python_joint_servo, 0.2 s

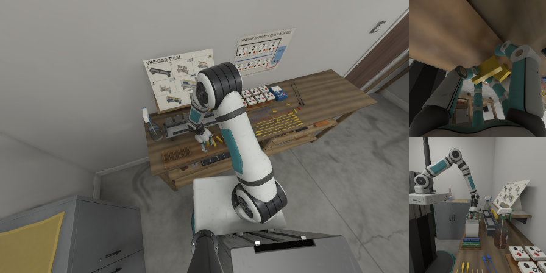R joints -25 44 114 -29 34 140, 476 121 53, -1 -31 -95, 3 -95 31, 17, tips 0 -10 148, 58 -19 147, 11 16 149, -11 17 149, -58 -19 147. Torso joints 788. Base. Head -5 58. Camera 11 182 891, 52 -5 -85, -9 -100 0
arm.servo_j([-0.440, 0.768, 1.992, -0.515, 0.587, 2.443])
arm.gripper.move(0.017)
arm.move_thumb(0.000, -0.010, 0.148)
arm.move_index(0.058, -0.019, 0.147)
arm.move_middle(0.011, 0.016, 0.149)
arm.move_ring(-0.011, 0.017, 0.149)
arm.move_little(-0.058, -0.019, 0.147)
torso.move(0.788)
base.move(0.000, 0.000, 0.000)
head.move(-0.088, 1.016)

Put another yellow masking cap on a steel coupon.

arm.servo_j([-0.431, 0.689, 1.981, -0.450, 0.603, 2.088])
arm.gripper.move(0.002)
arm.move_thumb(0.000, -0.003, 0.144)
arm.move_index(0.059, -0.019, 0.147)
arm.move_middle(0.011, 0.012, 0.147)
arm.move_ring(-0.010, 0.013, 0.148)
